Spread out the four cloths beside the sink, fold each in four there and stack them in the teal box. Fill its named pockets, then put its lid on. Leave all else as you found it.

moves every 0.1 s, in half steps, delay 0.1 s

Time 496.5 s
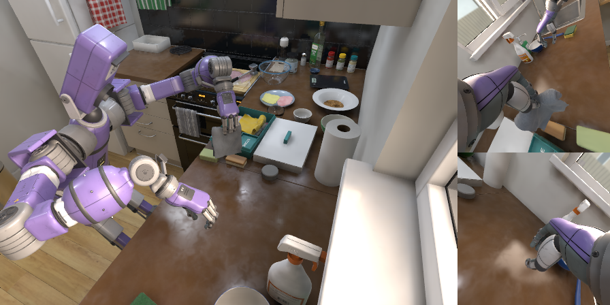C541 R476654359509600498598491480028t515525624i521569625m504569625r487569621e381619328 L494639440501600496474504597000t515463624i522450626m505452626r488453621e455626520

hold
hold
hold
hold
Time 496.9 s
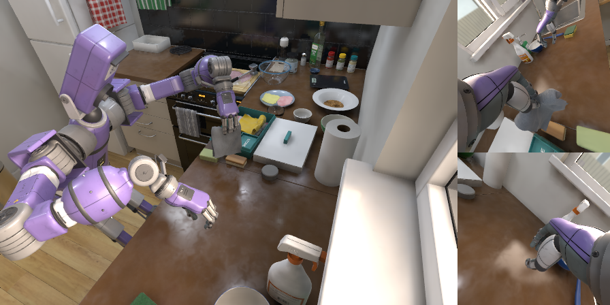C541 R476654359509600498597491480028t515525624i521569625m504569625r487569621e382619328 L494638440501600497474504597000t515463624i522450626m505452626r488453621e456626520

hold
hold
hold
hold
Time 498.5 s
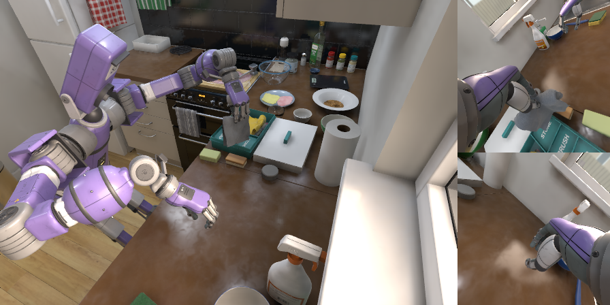C541 R476654359509600498598491480028t515525624i521569625m504569625r487569621e382619328 L504637458502600497451504587000t515463624i522450626m505452626r488453621e452627528

L533498562500476500500e484494527
L533500560500476500500e485496522
L533502562500474500500
L533502562500476498500
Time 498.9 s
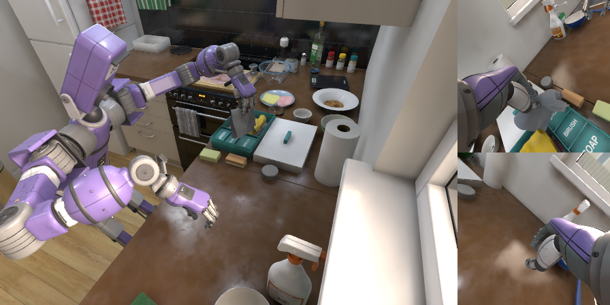C541 R476654359509600498598491480028t515525624i521569625m504569625r487569621e382619328 L512637471502600497436503577000t515463624i522450626m505452626r488453621e449626534

L533500562500476498500
L531502562502476500500
L531502560500476500500
L531504560500476498500
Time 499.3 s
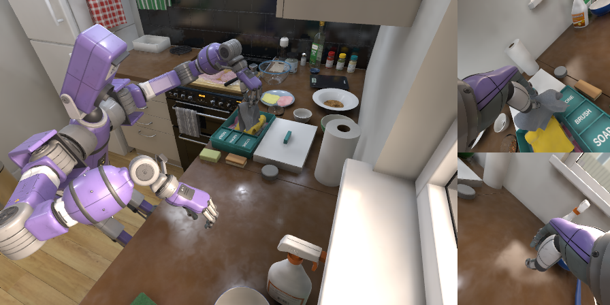C541 R476654359509600498598491480028t515525624i521569625m504569625r487569621e382619328 L519637484503600498423504564000t515463624i522450626m505452626r488453621e447626537

L528504557500478498500
L523504547500482498500
L517504536500486498500
L512504527500490500500
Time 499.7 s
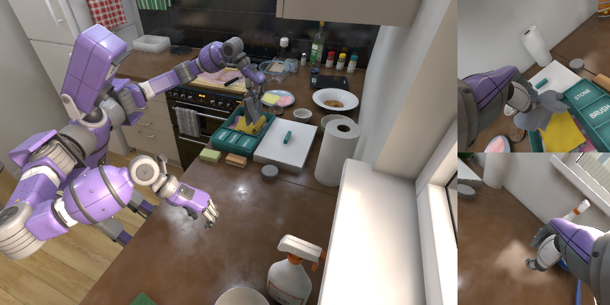C541 R476654359509600498598491480028t515525624i521569625m504569625r487569621e382619328 L524638495504600497415505552000t515462624i522450626m505452626r488453621e445627540

L509502519500494500500
L505500509
hold
L500500500
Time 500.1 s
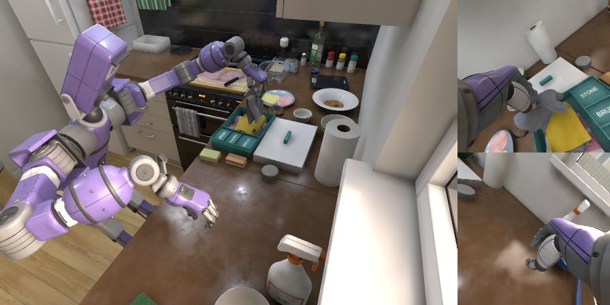C541 R476654359509600498598491480028t515525624i521569625m504569625r487569621e382619328 L526639499505600497413505549000t515462624i522450626m505452626r488453621e445627540

hold
L500500500500498500500
hold
hold
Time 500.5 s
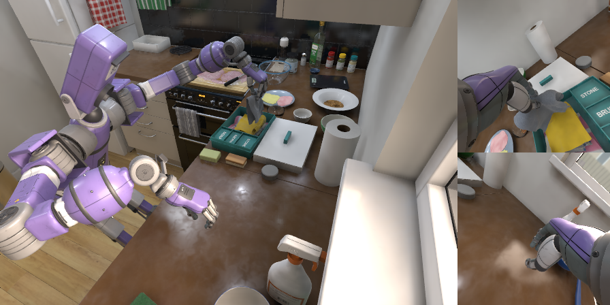C541 R476654359509600498598491480028t515525624i521569625m504569625r487569621e382619328 L526638499505600497412505548000t515462624i522450626m505452626r488453621e445627540

hold
hold
hold
L507500495500506500500e503494493
Re500498500 L515502490500512500500e510490484
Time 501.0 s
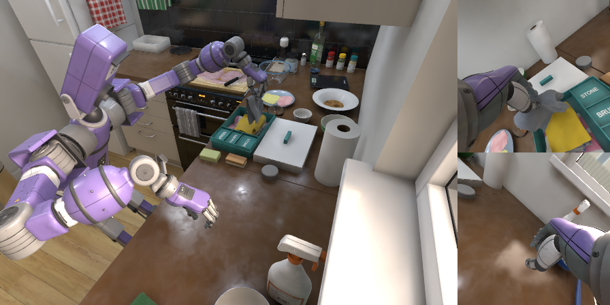C541 R476654359509600498598491480028t515525624i521569625m504569625r487569621e382618328 L526638499505600497413505549000t515462624i522450626m505452626r488453621e445627540

L524504486500518500500
L526508486500520500500
L519514491497516496500
L508524497497510492500
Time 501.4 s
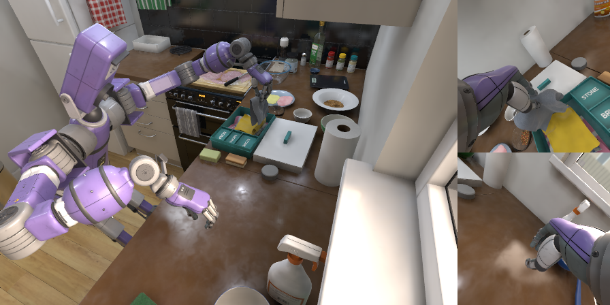C541 R476654359509600498598491480028t515525624i521569625m504569625r487569621e382619328 L531640496504600496420505559000t515462624i522450626m505452626r488453621e448625535

L497526505492506489500
L485520510490502487500
L472514516490498487500
L461508522490496489500
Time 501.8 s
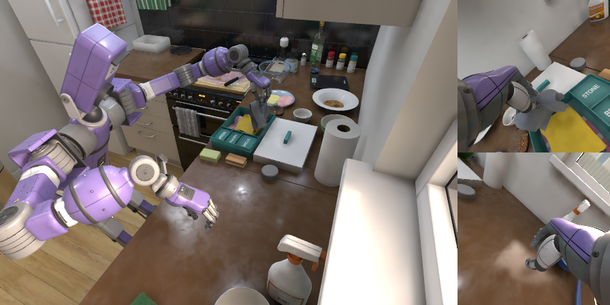C541 R476654359509600498598491480028t515525624i521569625m504569625r487569621e382618328 L530645497512599491423515562000t515462624i522450626m505452626r488453621e445630540

L459508522490494489500
L461512522490494489500
L464516519493494491500
L466520519493494491500
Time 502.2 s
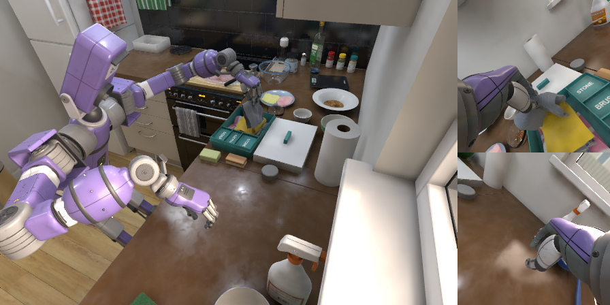C541 R476654359509600498598491480028t515525624i521569625m504569625r487569621e382618328 L521647501521597485422526557000t515462624i522450626m505452626r488453621e433634552

L470522516493496493500
L470522516495496495500
L472526514495494497500
L474526514498494498500
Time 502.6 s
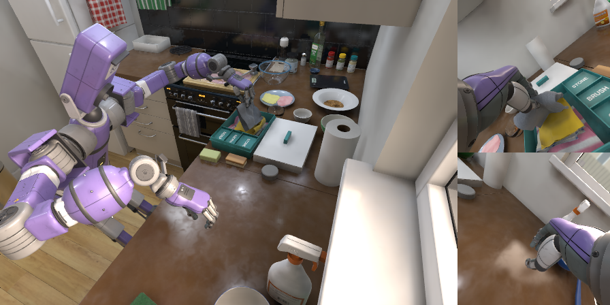C541 R476654359509600498598491480028t515525624i521569625m504569625r487569621e382619328 L515651505527595482421532553000t515462624i522450626m505452626r488453621e422635560

L476528514498496498500
L477530511498496498500
L479532511500494500500
L481532511503494504500
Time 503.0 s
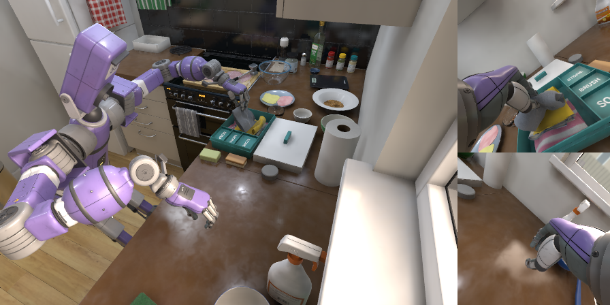C541 R476654359509600498598491480028t515525624i521569625m504569625r487569621e382619328 L510658508529594482420534549000t515462624i522450626m505452626r488453621e414634564

L483536510503494508500
L487536508505496509500
L491534505508496511500
L494530503508498511500
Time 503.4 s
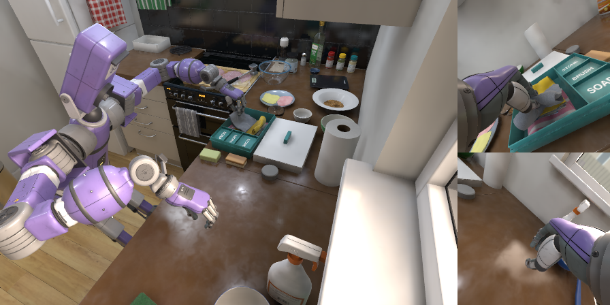C541 R476654359509600498598491480028t515525624i521569625m504569625r487569621e382618328 L506665510525596486416528547000t515462624i522450626m505452626r488453621e411633566

L496528501506500511500
L498524502506500511500
L500516500505500507500
L502512500503500506500
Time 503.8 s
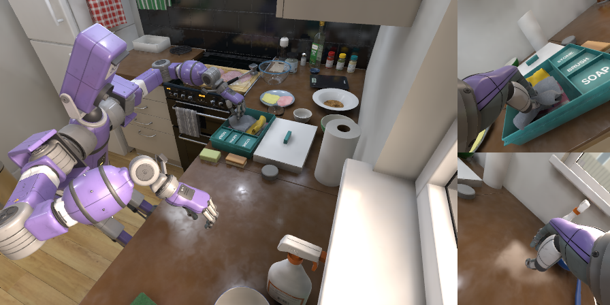C541 R476654359509600498598491480028t515525624i521569625m504569625r487569621e382618328 L505671510517598491414519547000t515462624i522450626m505452626r488453621e413634565

L500506500
hold
hold
hold
hold
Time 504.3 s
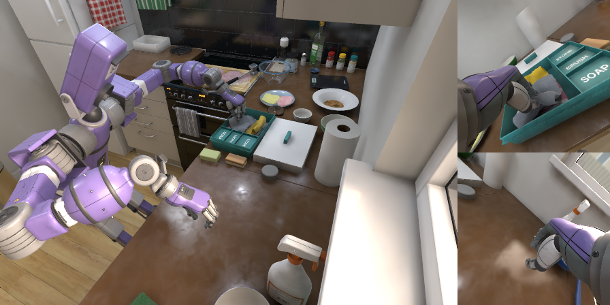C541 R476654359509600498598491480028t515525624i521569625m504569625r487569621e382618328 L505672510515598491414518548000t515462624i522450626m505452626r488453621e414634564

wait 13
L502502500502502502500
L504504497
L507504495503504504500
L509506495503506506500
L509506495503506506500
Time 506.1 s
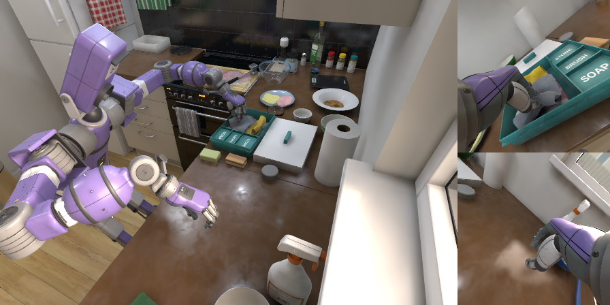C541 R476654359509600498598491480028t515525624i521569625m504569625r487569621e382618328 L506673510514599493414515549000t515462624i522450626m505452626r488453621e415635564

L511506494503506506500
L509504495503504506500
L507504495503502504500
L508504497502502502500
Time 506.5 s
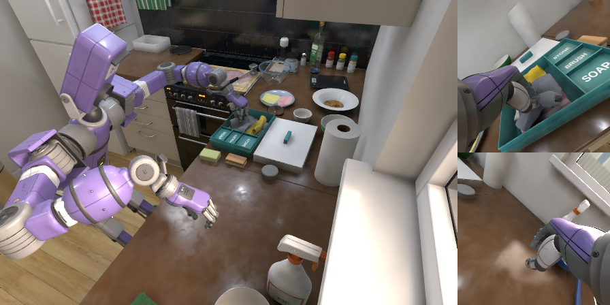C541 R476654359509600498598491480028t515525624i521569625m504569625r487569621e382618328 L508674509509599494416511553000t515462624i522450626m505452626r488453621e420637562

L506502499502502502500
L502500500
hold
hold
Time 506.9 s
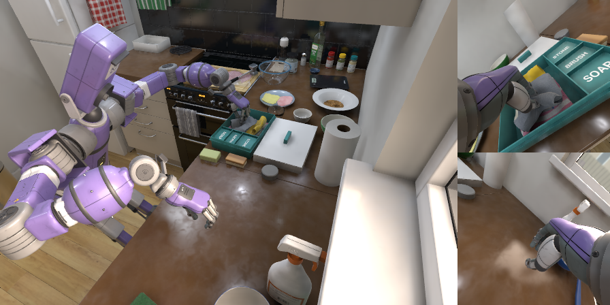C541 R476654359509600498598491480028t515525624i521569625m504569625r487569621e382618328 L509674508507600496417509555000t515462624i522450626m505452626r488453621e422637560

L500500500500498500500
L500498500t504469485i497518491m500507495r499496501
L500498500500498502500t501491495i499499498m499491499r499485502
L500496500t500511500i499483500m499477502r499476502
L502496500502498502500t501517500i499482500m500482500r500484499
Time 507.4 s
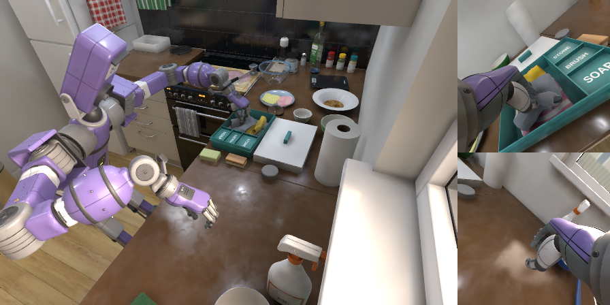C541 R476654359509600498598491480028t515525624i521569625m504569625r487569621e382618328 L509674508507600496416508553000t514461624i521448626m504449625r487448622e422637560

Lt501520501i499480499m500485499r501492498
Lt500510501i500491500m500495499r501496498
Lt500502501i500498500r501496500
hold
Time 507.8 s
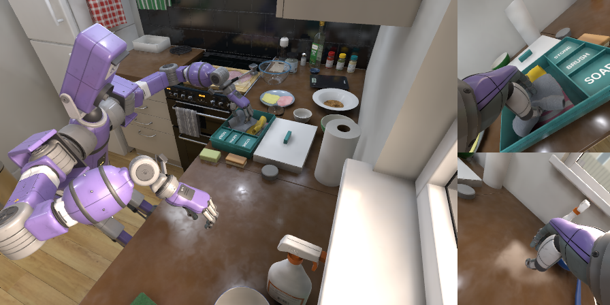C541 R476654359509600498598491480028t515525624i521569625m504569625r487569621e382618328 L509673508506600497415507553035t515479624i521427625m504429625r487431621e422637560

hold
hold
L496498501500498500500
L492494503
